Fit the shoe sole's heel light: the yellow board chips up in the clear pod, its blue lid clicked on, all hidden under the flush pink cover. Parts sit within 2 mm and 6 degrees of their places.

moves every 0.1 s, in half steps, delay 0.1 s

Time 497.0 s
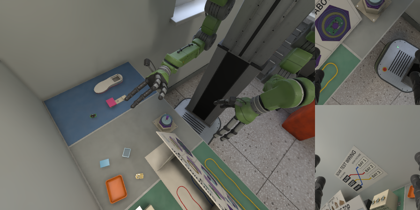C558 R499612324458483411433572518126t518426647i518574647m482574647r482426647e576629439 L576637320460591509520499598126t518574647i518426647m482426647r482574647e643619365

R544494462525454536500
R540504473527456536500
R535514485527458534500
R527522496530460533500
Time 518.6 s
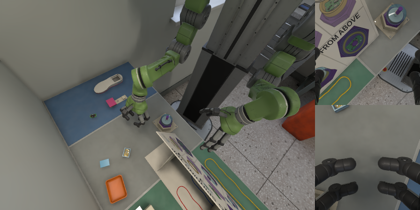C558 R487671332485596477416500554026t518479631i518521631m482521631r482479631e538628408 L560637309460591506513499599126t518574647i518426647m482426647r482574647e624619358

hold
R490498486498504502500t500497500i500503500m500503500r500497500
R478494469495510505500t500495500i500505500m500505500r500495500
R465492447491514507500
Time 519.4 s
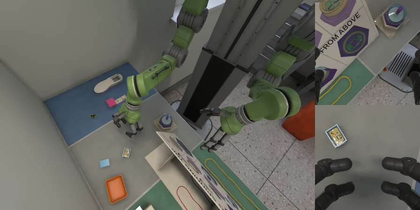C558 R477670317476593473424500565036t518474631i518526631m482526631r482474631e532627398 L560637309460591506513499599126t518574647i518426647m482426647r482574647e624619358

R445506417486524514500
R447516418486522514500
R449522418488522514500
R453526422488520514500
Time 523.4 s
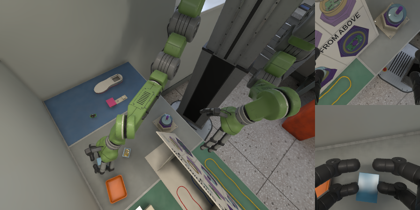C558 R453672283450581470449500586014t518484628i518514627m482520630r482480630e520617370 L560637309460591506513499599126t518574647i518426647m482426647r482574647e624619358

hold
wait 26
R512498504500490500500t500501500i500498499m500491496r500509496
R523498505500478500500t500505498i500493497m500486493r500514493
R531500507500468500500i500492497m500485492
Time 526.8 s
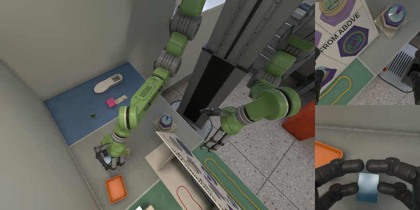C558 R462672283461581456425500567001t518489626i518506624m482520630r482480630e523622378 L560637309460591506513499599126t518574647i518426647m482426647r482574647e624619358

R535506507500462500500
R537508507500462500500
R538512505500462498500
R538514505498462498500
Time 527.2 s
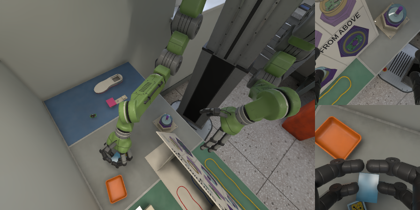C558 R470674284474581447410499544001t518489626i518507624m482520630r482480630e525624384 L560637309460591506513499599126t518574647i518426647m482426647r482574647e624619358

R536514505498462500500
R531514507500466500500
R525512506500472500500
R516506504500484498500
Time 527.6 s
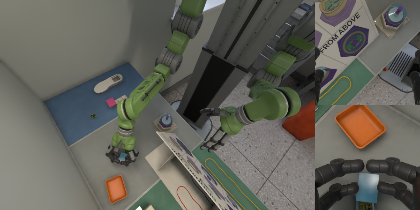C558 R477677285488581442402500520001t518489626i518507624m482520630r482480630e525626387 L560637309460591506513499599126t518574647i518426647m482426647r482574647e624619358

hold
R502496500500498500500
hold
hold
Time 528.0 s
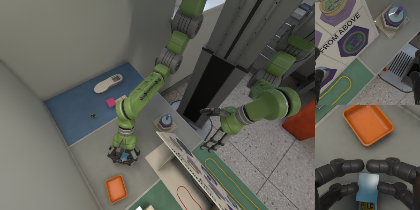C558 R479678285491581442401500515001t518489626i518507624m482520630r482480630e525626387 L560637309460591506513499599126t518574647i518426647m482426647r482574647e624619358

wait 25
R506508517500492500500
R509516534500484500500
R509522538500482500500
R506520529498486500500
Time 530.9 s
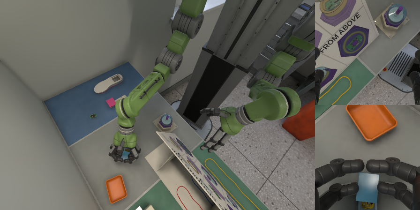C558 R480679288494581442400500510001t518489626i518507624m482520630r482480630e526627389 L560637308460591506513499599126t518574647i518426647m482426647r482574647e624619358

R504512517500492500500
hold
hold
hold
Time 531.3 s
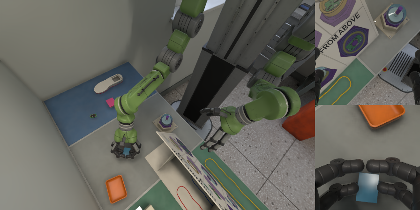C558 R480682292498581441400500503001t518489626i518507624m482520630r482480630e526628391 L560637309460591506513499599126t518574647i518426647m482426647r482574647e624619358

R502500500
hold
R502502502
R500506502
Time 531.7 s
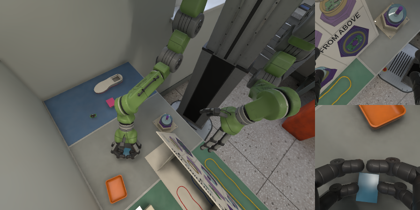C558 R481682292498581441400500503001t518489626i518507624m482520630r482480630e526628391 L560637309460591506513499599126t518574647i518426647m482426647r482574647e624619358

R500508502
R502508502
R502510502
R502514502
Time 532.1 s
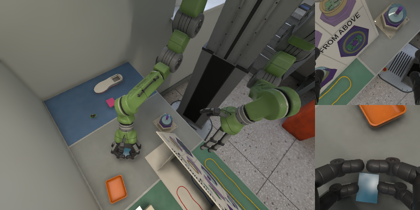C558 R480683292498581441400500503001t518489626i518507624m482521630r482480630e526628391 L560637309460591506513499599126t518574647i518426647m482426647r482574647e624619358

R501516504r500515493
R501518504
hold
Rr500515494
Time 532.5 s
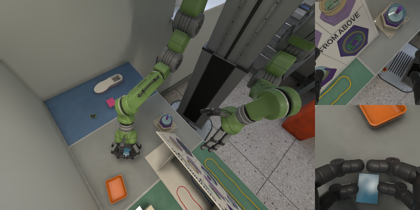C558 R480684291498581441400500504001t518489626i518507624m482521630r482480628e526628391 L560637309460591506513499599126t518574647i518426647m482426647r482574647e624619358

R501514504
R501508504
R502504502
R502502502
R502500502
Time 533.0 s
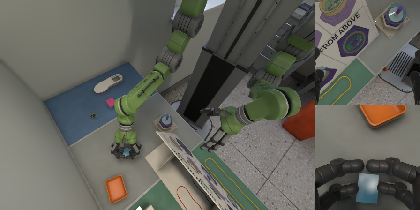C558 R480684291498581442400500503001t518489626i518507624m482520630r482480629e526628391 L560637309460591506513499599126t518574647i518426647m482426647r482574647e624619358

hold
hold
R502492502t500499501i500501501m500486493r500514494
R501482504t500498501i500503502m500488494r500512495
R502470516t500497501i500504502m500489495r500510496
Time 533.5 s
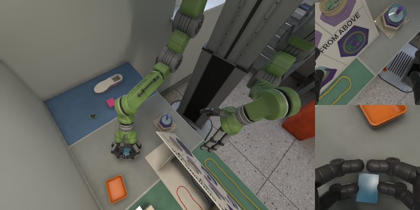C558 R481683292498581442400500503002t518489626i518507624m482521630r482480629e526628391 L560637309460591506513499599126t518574647i518426647m482426647r482574647e624619358

R503466533t500497501i500504502m500491496r500509496e513510524
R505464547i500503501r500508496e518512533
R504464553i500503501m500492497e519508535
R503468553t500499501r500507497e518504533
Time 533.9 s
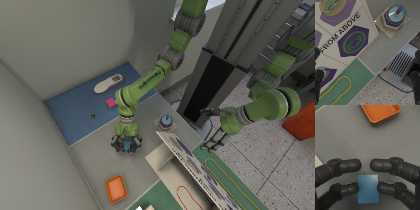C558 R481676299498581441400500503010t518486627i518511627m482520630r482480630e529629396 L560637309460591506513499599126t518574647i518426647m482426647r482574647e624620358

R502474545
R502484527m500493496
hold
Rm500493497
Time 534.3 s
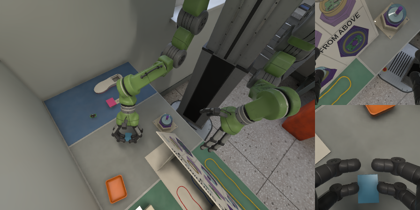C558 R482672306498581441400500503012t518485628i518513627m482520630r482480630e532630402 L560637309460591506513499599126t518574647i518426647m482426647r482574647e624620358

Ri500501500m500493497
Rr500506497
hold
hold
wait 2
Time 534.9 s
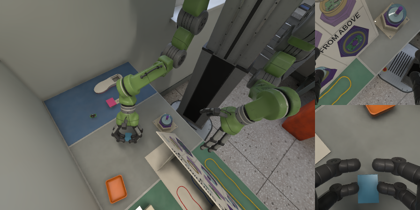C558 R482672306498581442400500503013t518485628i518514627m482520630r482480630e532630402 L560637309460591506513499599126t518574647i518426647m482426647r482574647e624620358

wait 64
R493496521500506500500
R482492544500512500500
R472488569498518500500
R466486584498522500500
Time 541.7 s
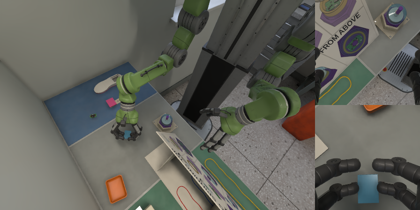C558 R480671310496581442400500507013t518485628i518514627m482520630r482480630e533630404 L560637308460591506513499599126t518574647i518426647m482426647r482574647e624620358

R462486594500526500500
R460484595502526500500
R460486597502526500500
R458488597500528500500
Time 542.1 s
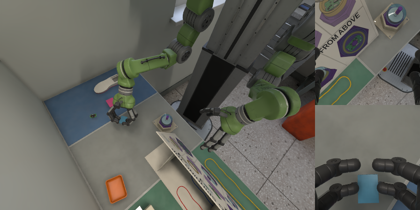C558 R472668329486581443403501524013t518485628i518514627m482520630r482480630e540630412 L560637309460591506513499599126t518574647i518426647m482426647r482574647e624620358

R459492599502528500500
R459494599502528502500
R459498599502528502500
R459504599502528500500
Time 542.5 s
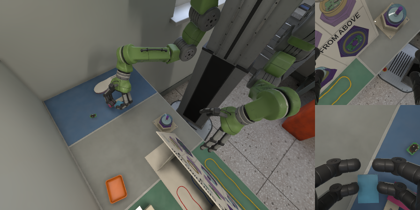C558 R463666349476581446409501542013t518485628i518514627m482520630r482480630e547629416 L560637309460591506513499599126t518574647i518426647m482426647r482574647e624620358

R459508599502528500500
R461514600502528500500
R461518600502528500500
R462518598502528500500
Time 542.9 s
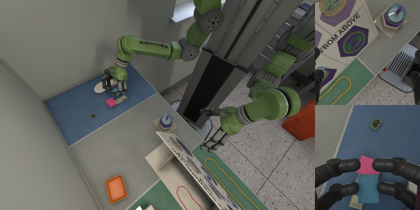C558 R455668369466581452419501559013t518485628i518514627m482520630r482480630e551629415 L560637309460591506513499599126t518574647i518426647m482426647r482574647e624620358

R462516596502528502500
R463514590502528502500
R471512577502522500500
R478510557502516500500
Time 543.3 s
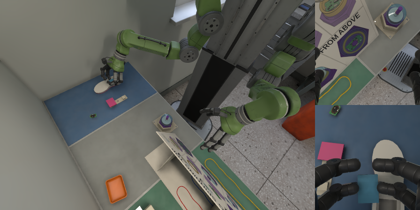C558 R447671389457581459432501573013t518485628i518514627m482520630r482480630e550629413 L560637309460591506513499599126t518574647i518426647m482426647r482574647e624620358

R487506533502510500500
hold
hold
hold
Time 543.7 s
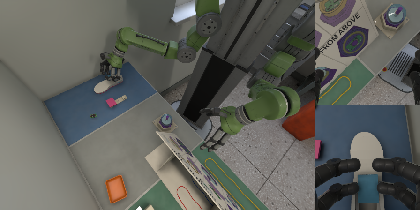C558 R444673397454581463437500578013t518485628i518514627m482520630r482480630e549630412 L560637309460591506513499599126t518574647i518426647m482426647r482574647e624620358

hold
hold
hold
R500500500
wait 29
R511504508500500498500
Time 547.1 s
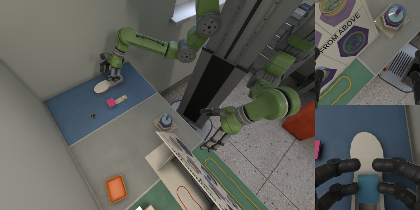C558 R444673397454581463437500578013t518485628i518514627m482520630r482480630e549630412 L560637309460591506513499599126t518574647i518426647m482426647r482574647e624620358

R522510515503502494500
R529514520505502493500
R527518520507502495500
R518522515505500497500
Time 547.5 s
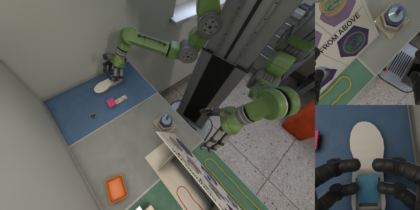C558 R448675400457584466438500579013t518485628i518514627m482520630r482480630e551629412 L560637309460591506513499599126t518574647i518426647m482426647r482574647e624620358

R509520507
R502512502
hold
hold
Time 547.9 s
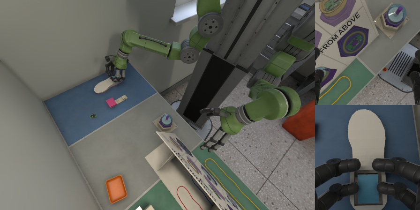C558 R450679401458584467438500579013t518485628i518514627m482520630r482480630e552629412 L560637309460591506513499599126t518574647i518426647m482426647r482574647e624620358

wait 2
R502500500
R502502500
R502506500
R500506500
